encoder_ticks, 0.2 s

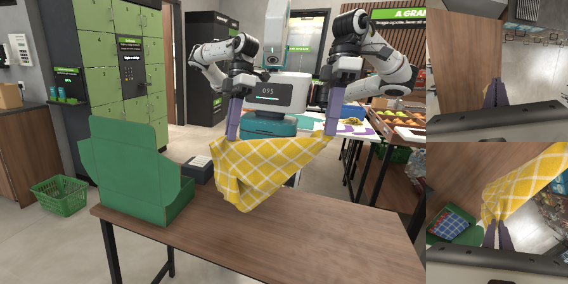R joints 119 4 -102 61 102 -84 106, 599 -5 333, 36 1 -93, 72 64 28, 10. L joints 113 39 -81 79 92 -104 -38, 560 247 378, 29 1 -96, 94 19 29, 2. Torso joints 403. Base. Camera 1186 205 558, -85 -38 -36, -42 91 2
3399,2094,891,2746,3211,1097,3256,10,3335,2493,1125,2951,3096,869,1613,2,403,0,0,2048

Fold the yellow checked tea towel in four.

3389,2106,889,2779,3208,1104,3283,5,3335,2496,1128,2968,3102,862,1630,2,403,0,0,2048
